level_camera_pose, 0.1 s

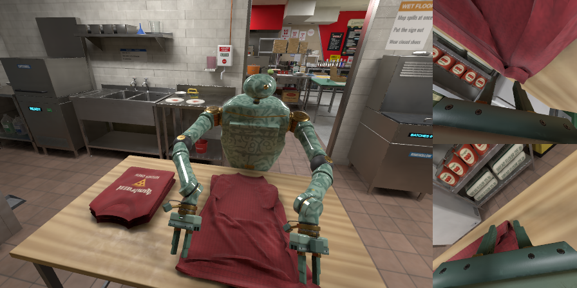R -114 612 431, -13 68 -72, -83 32 45, 36. L 289 614 350, -13 69 -72, 95 29 11, 36. Base. Camera 1467, 1 43 90, 100 -2 0
R472653358487568428417532545036 L572654338487569428595529511036 B500500500

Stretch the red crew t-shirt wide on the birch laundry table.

R471650358487570430417531546036 L573650338487570430595528512036
